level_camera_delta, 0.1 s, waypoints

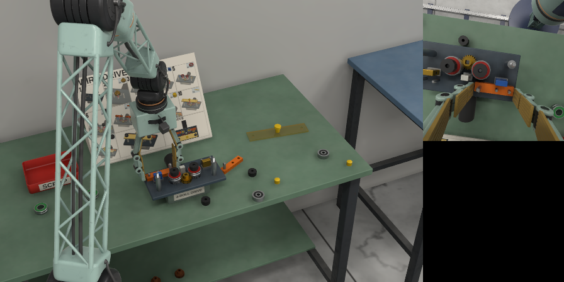R -207 1214 1435, 0 100 0, -93 0 -37, 98. Base. Camera 1298, -2 61 79, 100 4 0

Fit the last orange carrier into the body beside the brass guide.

R501484502501500499500 B500500500
